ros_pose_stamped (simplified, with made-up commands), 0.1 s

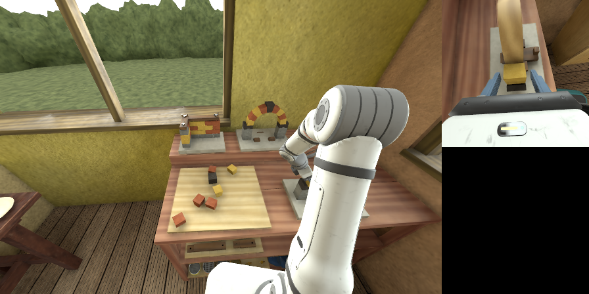R 533 -193 179, 10 -63 -77, -99 -15 0, 65. Base. Head 8 39. Camera 9 161 753, 77 10 -63, 13 -99 0
pose: {position: {x: 0.5331, y: -0.1926, z: 0.1795}, orientation: {x: 0.715, y: -0.611, z: 0.258, w: 0.222}}
gripper: {position: 0.0647}
base: {forward: 0.0000, left: 0.0000, turn_left: 0.000}
head: {pan: 0.134, tilt: 0.687}

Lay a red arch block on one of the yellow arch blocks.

pose: {position: {x: 0.5226, y: -0.1568, z: 0.2064}, orientation: {x: 0.700, y: -0.633, z: 0.248, w: 0.220}}
base: {forward: 0.0002, left: 0.0000, turn_left: 0.000}
